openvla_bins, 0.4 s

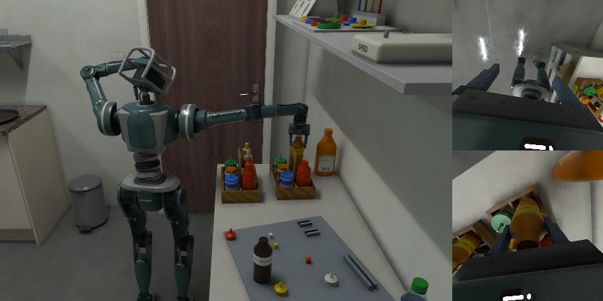R 395 -28 1954, 1 91 41, 98 7 -18, 66. L -465 -307 2088, 1 91 41, 99 5 -13, 110. Base. Camera 982, -1 -91 -41

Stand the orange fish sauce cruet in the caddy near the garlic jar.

128 155 141 127 128 129 146 128 128 128 128 128 128 255 128 128 128
